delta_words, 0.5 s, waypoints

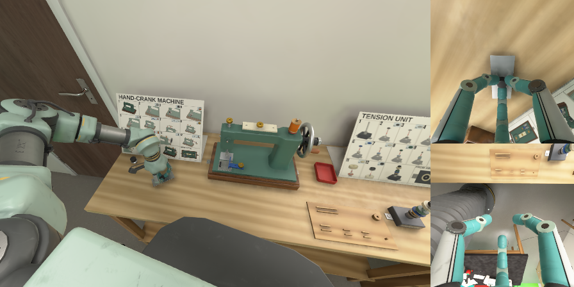R 419 301 72, 0 100 0, 79 0 -62, 43, tips 0 -30 147, 26 14 147, -26 15 147. L -240 672 407, 1 100 0, -86 0 51, 12, tips 0 14 146, 13 -7 146, -12 -7 147. Base. Head 19 48. Camera 700, 0 74 67, 100 0 0

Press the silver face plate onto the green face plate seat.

R right 1 open 1t500500500i500500500m500501500 L right 15 up 40 away 10 tipnear 3 ccw 16 tipright 10 close 12t500484491i480511486m522513485 B500501500
